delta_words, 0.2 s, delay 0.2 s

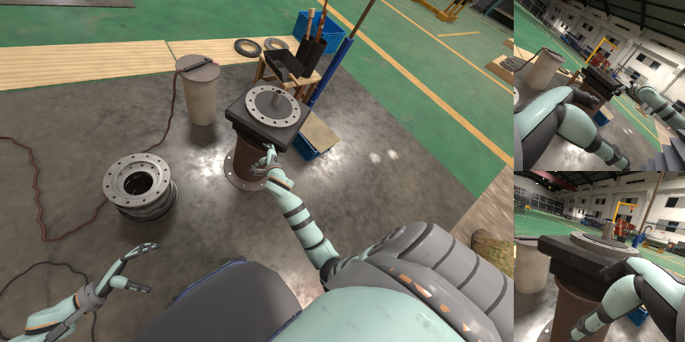R 133 567 377, -39 79 47, 42 -30 85, 81, tips 13 -10 103, 18 89 104, 3 90 105. L -164 567 -15, 100 5 6, 6 3 -100, 81, tips 13 10 103, 18 -89 104, 3 -89 105. Camera 1131, 19 87 47, 98 -21 0

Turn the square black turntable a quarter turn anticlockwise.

R left 1 down 16 away 2 tipaway 1t500500500 L left 1 down 18 away 1 tipaway 1
